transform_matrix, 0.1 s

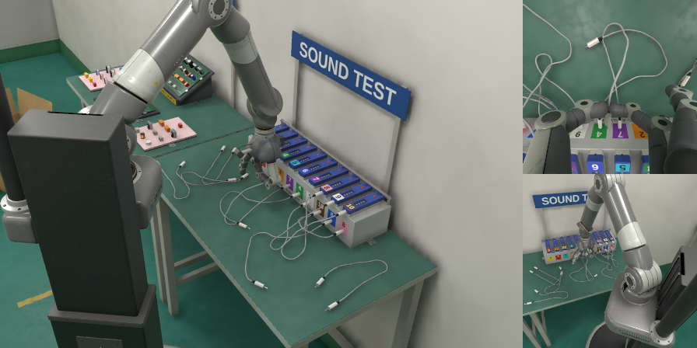R 438 -341 907, -2 -3 -100, 83 55 -3, 0, tips 0 -14 158, 30 100 173, 0 9 160, -30 101 173. Base. Camera -973 -443 1912, 82 7 -57, 9 -100 1
matrix: -0.554 0.832 -0.020 0.438 0.832 0.554 -0.026 -0.341 -0.011 -0.031 -0.999 0.907; gripper: 0.000; thumb: 0.000 -0.014 0.158; index: 0.030 0.100 0.173; middle: 0.000 0.009 0.160; ring: -0.030 0.101 0.173
base: 0.000 0.000 0.000

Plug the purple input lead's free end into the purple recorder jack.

matrix: -0.597 0.801 -0.046 0.408 0.802 0.595 -0.050 -0.383 -0.013 -0.067 -0.998 0.926; thumb: 0.000 -0.012 0.157; middle: 0.000 0.004 0.157; ring: -0.030 0.101 0.174
